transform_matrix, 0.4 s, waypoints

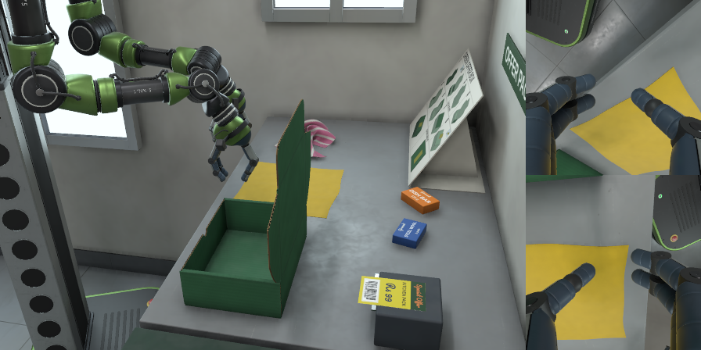R 436 -196 99, -4 2 -100, -92 40 4, 36, tips 0 -27 146, 12 26 147, -12 26 147. L 456 24 87, -7 -13 -99, 95 28 -10, 36, tips 0 27 145, 12 -26 147, -12 -26 147. Base. Camera 322 -1380 724, 14 87 -47, 98 -18 -5
right matrix: -0.401 -0.915 -0.036 0.436 -0.916 0.401 0.016 -0.196 0.000 0.039 -0.999 0.099; gripper: 0.036; thumb: 0.000 -0.027 0.146; index: 0.012 0.026 0.147; middle: -0.012 0.026 0.147
left matrix: -0.295 0.953 -0.069 0.456 0.950 0.284 -0.130 0.024 -0.104 -0.104 -0.989 0.087; gripper: 0.036; thumb: 0.000 0.027 0.145; index: 0.012 -0.026 0.147; middle: -0.012 -0.026 0.147
base: 0.000 0.000 0.000

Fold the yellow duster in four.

right matrix: -0.231 -0.973 -0.007 0.439 -0.973 0.231 0.002 -0.166 0.000 0.007 -1.000 0.091
left matrix: -0.090 0.996 -0.007 0.453 0.996 0.090 -0.001 0.047 0.000 -0.007 -1.000 0.092; thumb: 0.000 0.027 0.146
